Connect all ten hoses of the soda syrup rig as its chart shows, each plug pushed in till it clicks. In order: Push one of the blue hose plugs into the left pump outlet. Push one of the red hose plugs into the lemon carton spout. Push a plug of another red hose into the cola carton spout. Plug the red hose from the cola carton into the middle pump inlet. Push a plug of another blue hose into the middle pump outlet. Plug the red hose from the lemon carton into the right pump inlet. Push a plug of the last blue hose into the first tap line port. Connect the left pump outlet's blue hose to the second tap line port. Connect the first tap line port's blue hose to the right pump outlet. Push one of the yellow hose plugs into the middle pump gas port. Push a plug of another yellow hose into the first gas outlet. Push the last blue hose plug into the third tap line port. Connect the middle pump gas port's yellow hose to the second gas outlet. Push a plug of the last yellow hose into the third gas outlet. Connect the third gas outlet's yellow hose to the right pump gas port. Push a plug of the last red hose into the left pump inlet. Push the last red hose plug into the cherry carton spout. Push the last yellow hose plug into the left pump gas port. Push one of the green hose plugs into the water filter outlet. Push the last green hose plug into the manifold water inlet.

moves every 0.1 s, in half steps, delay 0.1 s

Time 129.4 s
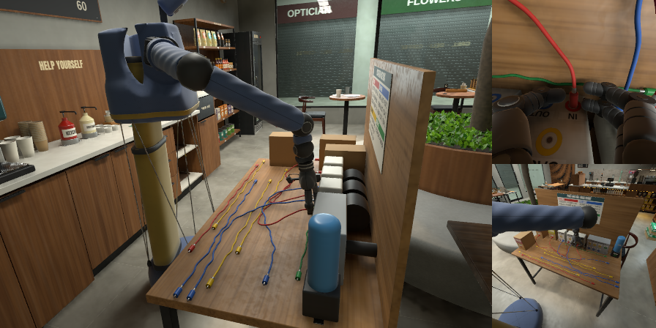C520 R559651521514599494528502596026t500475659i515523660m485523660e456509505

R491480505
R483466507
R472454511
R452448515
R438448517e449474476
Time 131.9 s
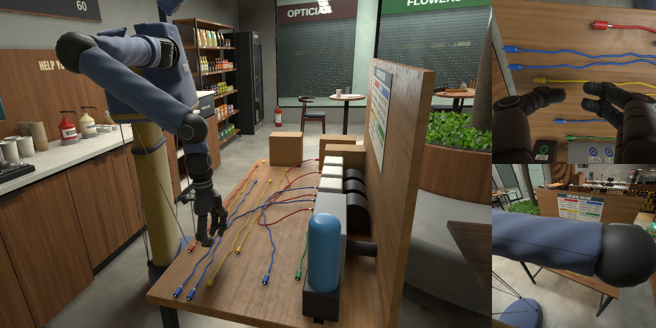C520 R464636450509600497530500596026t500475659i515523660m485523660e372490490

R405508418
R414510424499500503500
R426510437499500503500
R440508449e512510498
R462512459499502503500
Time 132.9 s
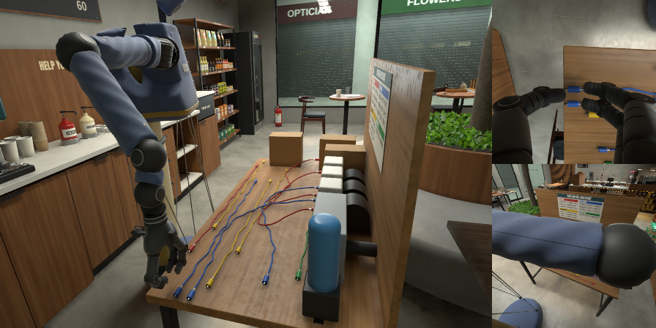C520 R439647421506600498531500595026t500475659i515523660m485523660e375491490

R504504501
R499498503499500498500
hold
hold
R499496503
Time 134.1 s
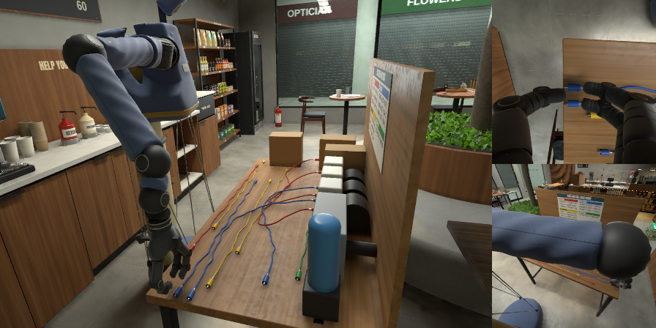C520 R441649421507600498531500595026t500475659i515523660m485523660e378492489

R496512480
R496518474
R497522478
R496524489
R495520497
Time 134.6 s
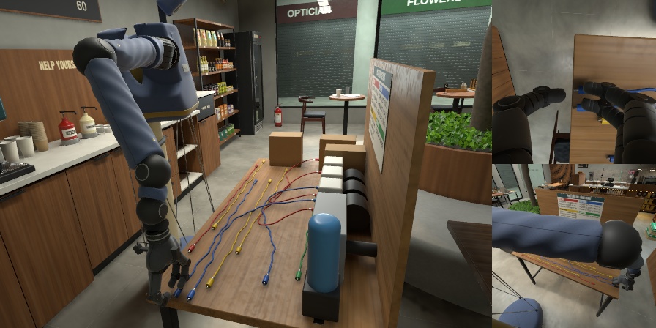C520 R440655415507600498531500595026t500475659i515523660m485523660e386495489

R490516503
R482506510
R469498514
R460496514
R462496514m500501501
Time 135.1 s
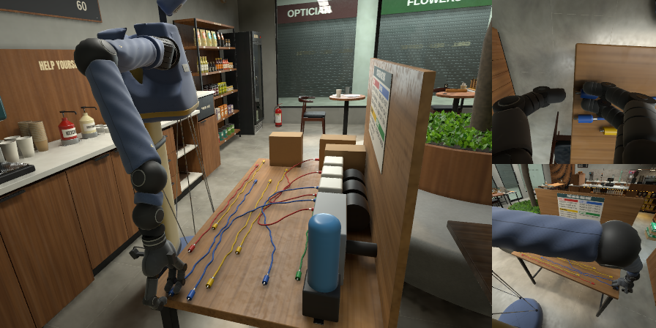C520 R436658416507600498531500595025t500475659i515523660m485523659e386495489

R473488513
R485478507
R497466505
R499460503
R499464503
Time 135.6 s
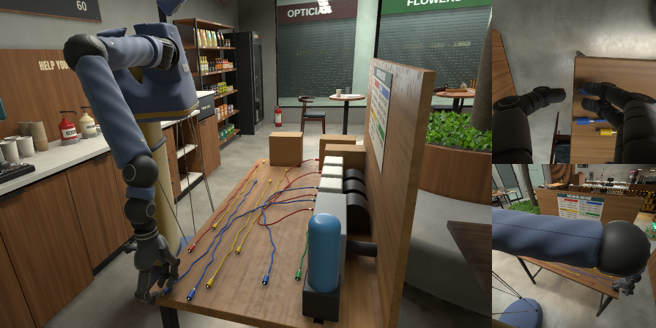C520 R432654417507600498531500595026t500475659i515523660m485524660e379492489

R497474503
hold
R499494503
hold
hold
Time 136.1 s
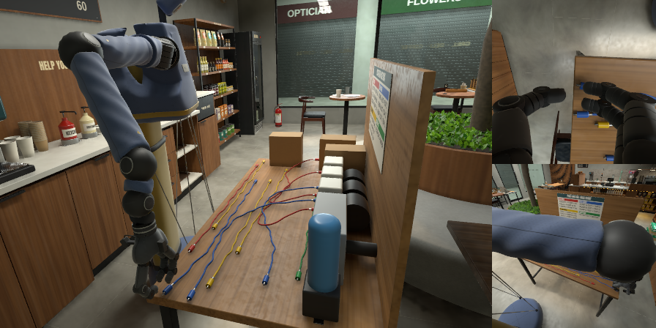C520 R431650417507600498531500595026t500475659i515523660m485524660e376490490

R499496504500504500500t500503500i500497500m500497500
R500494506500508500500t500504498i500497498m500496498
R500492506500514500500t500503500i500497500m500497500
R500492506500522500500t500504498i500496499m500496498
R502490508498530501500t500500501i500499501m500500501
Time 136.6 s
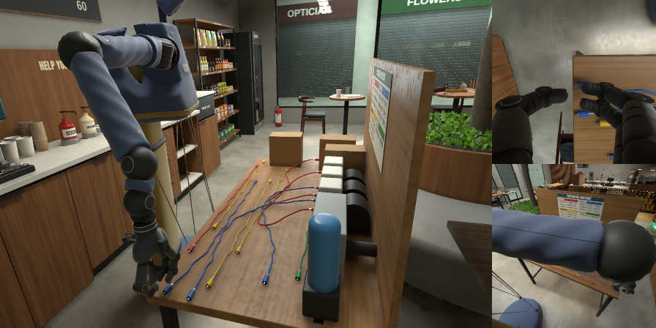C520 R432649418506600497538500593019t500479658i515520659m485520660e375490490

R503488510498538501500t500503499i500497499m500497499
R504486511500546500500t500498501i500501501m500501501
R504486513500552500500
R504486513500554500500t500498501
R504486513500556500500
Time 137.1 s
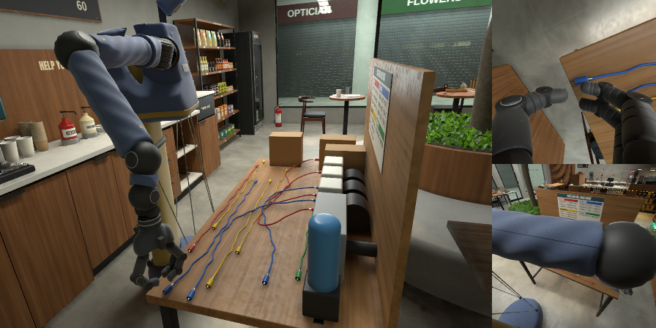C520 R433647420504600494570501571018t500479658i515519660m485520660e373489490

R506484513500558500500
R507484515501556502500
R507484515499556503500
R507486515500556500500e510516499
R504486513500556500500e508516500
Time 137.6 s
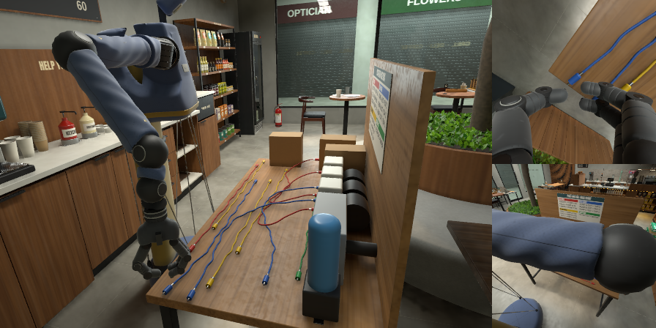C520 R435644423501600493596501527019t500478658i515520660m485520660e371489490

R504486511500554500500e512516498
R501488510501546502500e520512496
R503492510500540500500
R502500508500532500500
R500508508500524500500
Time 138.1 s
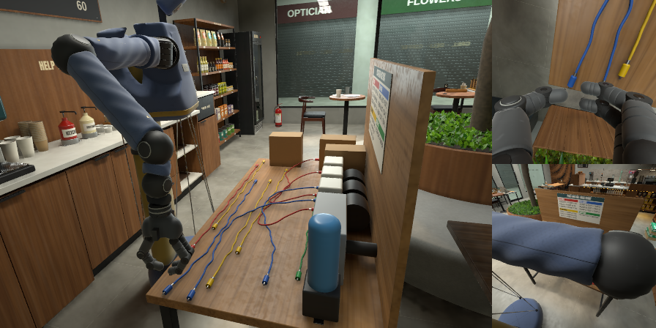C520 R436642425498600493599501484019t500478658i515520660m485520660e370492490

R500520506500514500500
R499532504500506500500
R499528503500502500500
R497518503
R499506503
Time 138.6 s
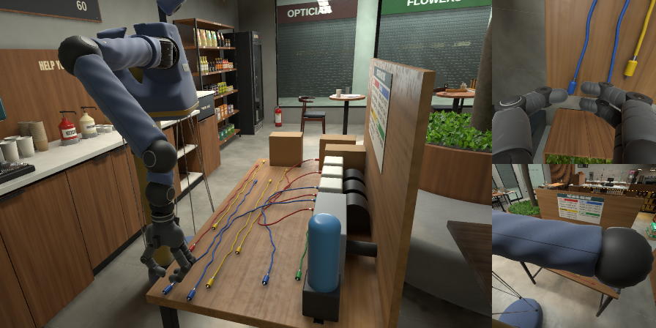C520 R436649425497600494597502475019t500478658i515520660m485520660e375493490

hold
hold
hold
R497504505
R497512505500502500500
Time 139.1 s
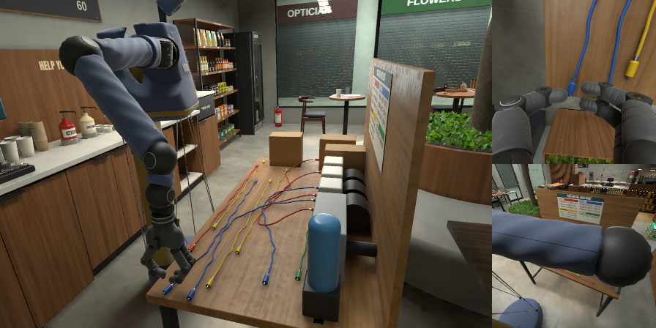C520 R436650425497600494597501475019t500478658i515520660m485520660e375493490

R495524506500504500500
R493532504500504500500
R491534505
R495528506497502499500
R497520505e539504496
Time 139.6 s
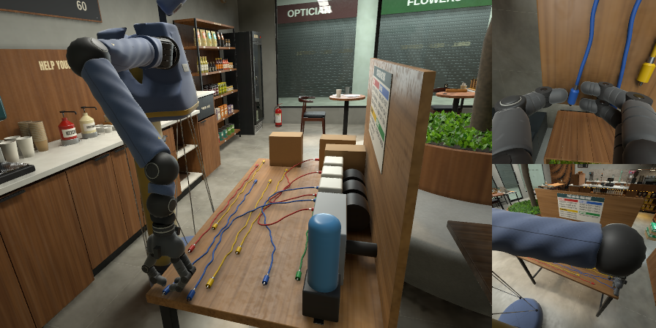C520 R435658426496600494596502473019t500478658i515520660m485520660e381494489

R497512503e538504494
R497506503
hold
R497502503i500502502
hold
